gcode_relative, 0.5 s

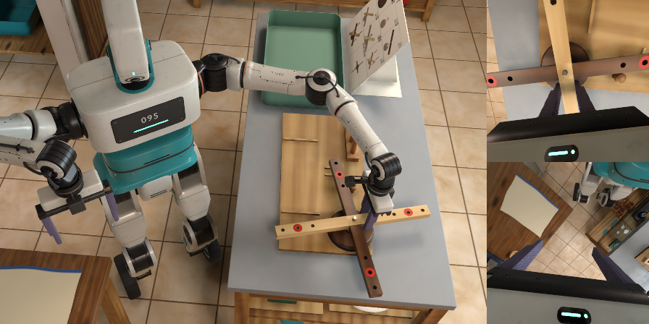R 364 -248 1164, 0 0 -100, 0 100 0, 128. L 550 491 921, 0 0 -100, -95 31 0, 33. Base. Camera 1088 -214 2225, -54 29 -79, 46 89 1

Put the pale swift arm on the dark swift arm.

T2 G91 G1 X0.0 Y0.3 Z-1.0 A0.0 B0.0 C0.0 S50.4
